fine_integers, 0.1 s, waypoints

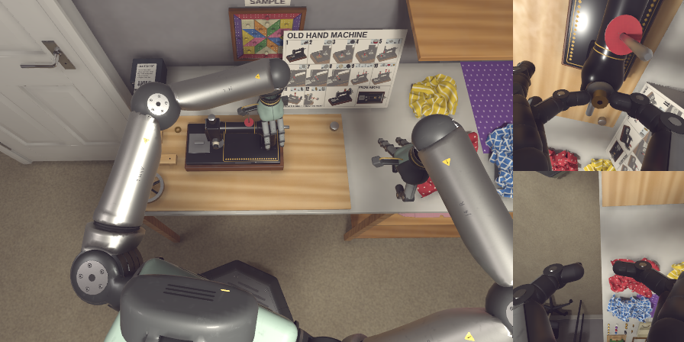R 544 -269 379, 0 0 -100, 89 45 0, 30, tips 0 -25 129, 23 102 129, 0 23 131, -23 103 129. L 643 114 217, -1 -1 -100, 81 59 -1, 19, tips 0 21 129, 23 -78 145, 0 -16 130, -23 -78 145. Base. Camera 154 -66 1199, 31 14 -94, 40 -92 -1
54374,-26950,37870,-16499,-26713,41,3038,0,-2496,12916,2303,10229,12946,0,2312,13063,-2303,10271,12885,64283,11390,21722,14219,28006,-227,1931,0,2078,12897,2303,-7760,14493,0,-1623,13028,-2303,-7795,14479,0,0,0

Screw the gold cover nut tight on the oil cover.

54387,-26928,37856,-16497,-26713,41,3078,0,-2469,12908,2303,10282,12946,0,2314,13063,-2303,10278,12877,64436,11312,21746,7700,30499,-127,2022,0,1925,12899,2303,-9160,13693,0,-1719,12954,-2303,-9195,13679,-8,-10,-13
